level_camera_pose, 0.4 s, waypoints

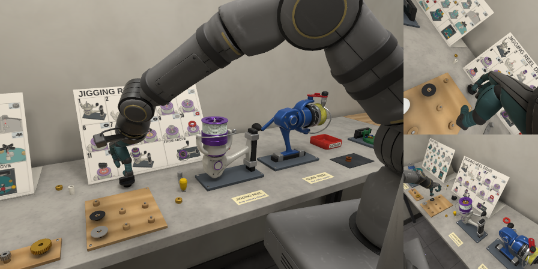R -190 279 542, -1 100 1, -59 -1 80, 25, tips 14 13 91, 14 65 92, 5 36 62. Base. Camera 390, 0 33 95, 100 1 0
R453570385499600501441499580025t500500500i500500500m500500500 B500500500

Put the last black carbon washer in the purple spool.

R438586375500600500421500561024m500500499
